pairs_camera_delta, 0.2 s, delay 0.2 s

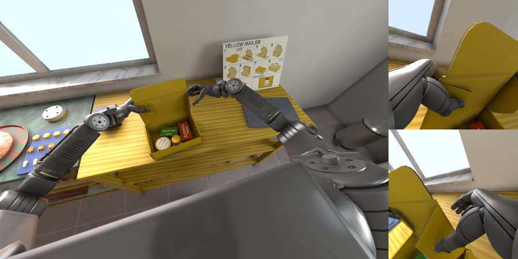R -17 -152 616, -80 58 16, -45 -76 47, 64, tips 13 -1 105, 18 75 105, 3 75 105, -10 76 102, -23 77 91. L -209 -101 586, 88 7 48, 20 84 -50, 3, tips 12 -21 104, 18 -37 104, 4 -36 103, -10 -38 102, -23 -39 92. Base. Head -17 58. Camera 632, 0 -53 -85

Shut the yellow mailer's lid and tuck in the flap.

R: position x=+42 y=+11 z=-25 rotation rx=+3.3 ry=+5.2 rz=-0.7 grip=-2 thumb thumb_x=+0 thumb_y=+3 thumb_z=+0 index index_x=+0 index_y=+0 index_z=+0 middle middle_x=+0 middle_y=-1 middle_z=+0 ring ring_x=+0 ring_y=-1 ring_z=+0 little little_x=+0 little_y=+0 little_z=+0 | L: position x=+10 y=+24 z=-12 rotation rx=+13.3 ry=-3.4 rz=+2.9 grip=-3 thumb thumb_x=+3 thumb_y=-40 thumb_z=-21 index index_x=-4 index_y=+22 index_z=-14 middle middle_x=+2 middle_y=+16 middle_z=-13 ring ring_x=+0 ring_y=-1 ring_z=+0 little little_x=+0 little_y=+0 little_z=+0 | base forward=+0 left=+0 turn_left=+0.0 | head pan=-0.2 tilt=-0.1
